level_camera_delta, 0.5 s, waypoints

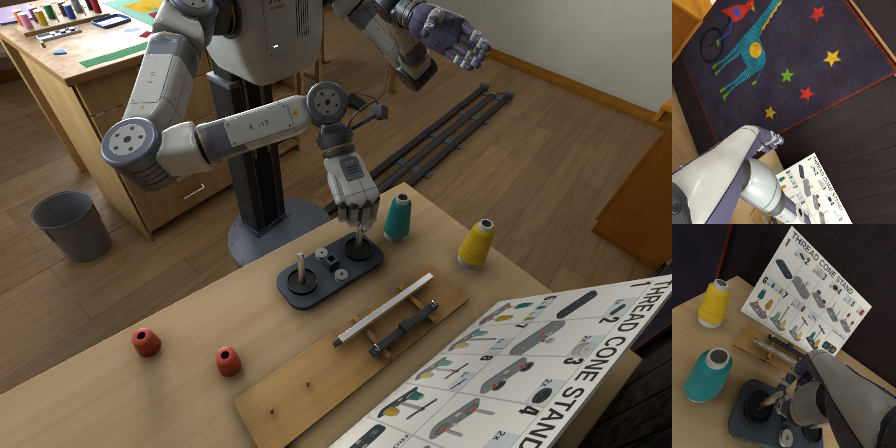R 58 505 482, 3 100 -7, 45 -7 -89, 0, tips 12 37 124, 17 58 126, 7 45 69, -9 41 62, -21 40 56. L 225 253 708, -4 2 -100, -97 -22 4, 96, tips 15 12 123, 21 -106 124, 4 -106 125, -13 -107 122, -28 -104 102. Base. Camera 601, 2 73 69, 100 -2 0

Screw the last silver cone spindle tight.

R500500500500500500507t504494500i498504500m500500499r500500500l500500500 L500500500 B500500500
